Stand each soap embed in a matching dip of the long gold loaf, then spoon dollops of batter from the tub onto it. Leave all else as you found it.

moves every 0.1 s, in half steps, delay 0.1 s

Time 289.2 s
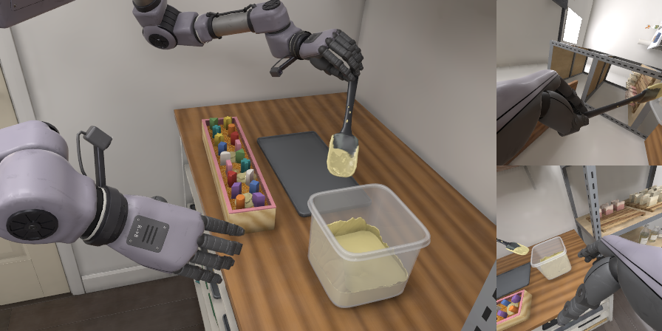C534 R487601361523568570593507463096t515488623i526605624m505606625r484606622l460602603e371578337 L564588465576543451501574568002t515466624i521450625m505448625r489450622l471450609e452586537

L574494458500476496500
L551496473502484498500
L525498487502490500500
hold
hold
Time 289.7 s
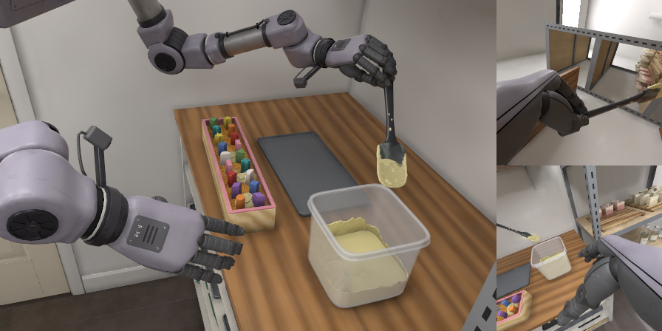C534 R487601361523568570593507463096t515488623i526605624m505606625r484606622l460602603e371578337 L578588458583542463493573568002t515466624i521450625m505448625r489450622l471450609e459593513

hold
hold
hold
hold
hold
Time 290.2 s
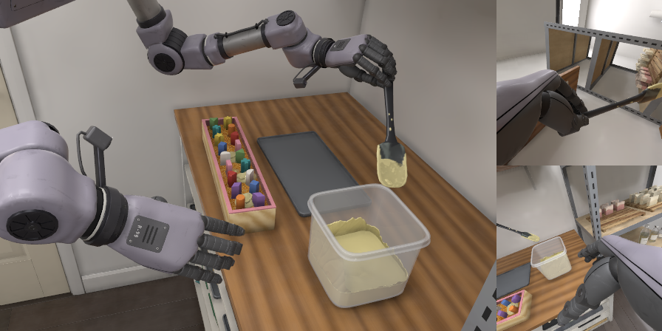C534 R487601361523568570593507463096t515488623i526605624m505606625r484606622l460602603e371577337 L578588458583542463493573568002t515466624i521450625m505448625r489450622l471450609e459593512

B497492495
B493481488
L498502496498500500500 B489472483
B490474484
B494485491
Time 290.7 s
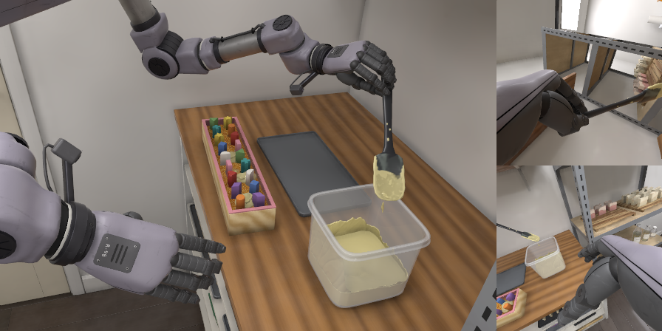C534 R479601351525568569591507460096t515488623i526605624m505606625r484606622l460602603e364577332 L573588445582542460495574568002t515466624i521450625m505448625r489450622l471450609e457593505

hold
hold
hold
hold
hold
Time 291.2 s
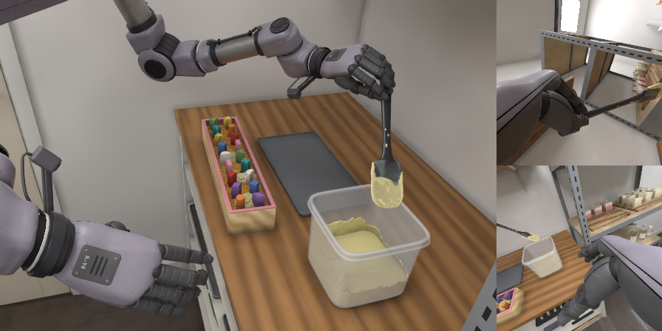C534 R477601349526568569591507459096t515488623i526605624m505606625r484606622l460602603e360577330 L572588442581542460496574568002t515466624i521450625m505448625r489450622l471450609e456593501

hold
hold
L500502500
L500512498504500500500
L498526496508500498500
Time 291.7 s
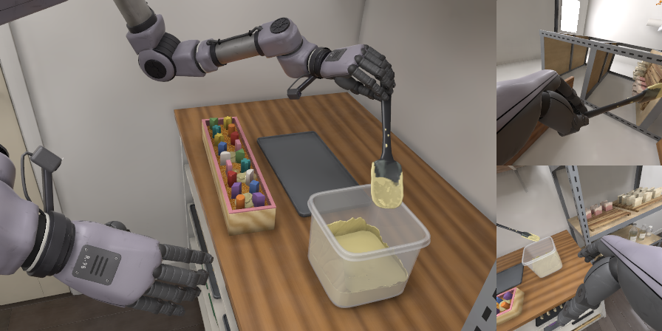C534 R477601349526568569591507459096t515488623i526605624m505606625r484606622l460602603e360577330 L572588442581542460496573568002t515466624i521450625m505448625r489450622l471450609e456593501

L498546492516500499500
L499564486524500497500
L497568478534500498500
L495568472540500498500
L496560464548500496500
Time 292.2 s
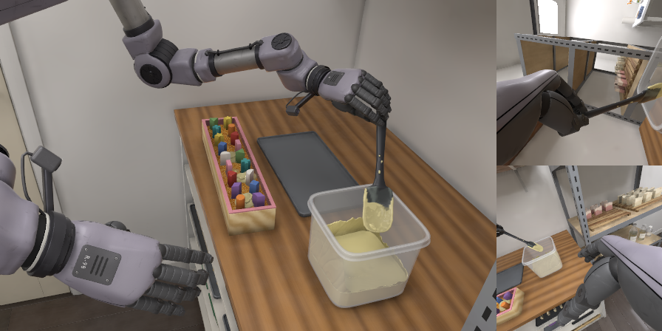C534 R477601349526568569591507459096t515488623i526605624m505606625r484606622l460602603e360578330 L571602439582548469497558582002t515466624i521450625m505448625r489450622l471450609e454595495

L496556460548500496500
L496558460536500498500
L498564468518500499500
L499556482496500500500
L498540492478500503500
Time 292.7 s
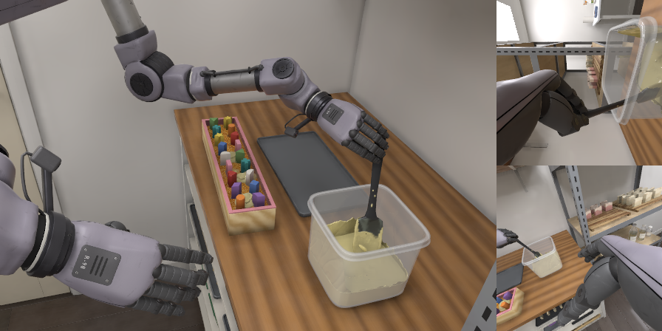C534 R477601349526568569591507459096t515488623i526605624m505606625r484606622l460602603e360578330 L571618430584552483499532595002t515466624i521450625m505448625r489450622l471450609e453596478

L498530494472500503500
L499524484472500503500
L499522478476500503500
L499520480478500503500
L500512502474500503500
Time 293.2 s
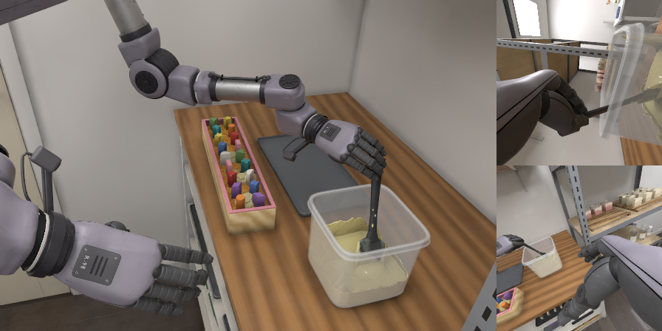C534 R477601349526568569591507459096t515488623i526605624m505606625r484606622l460602603e360577330 L570625426582549472498552585002t515466624i521450625m505448625r489450622l471450609e455596482

L503502530470500503500
L504492550466500502500
L505486552462502502500
L506490550458502504500
L505492552454500504500
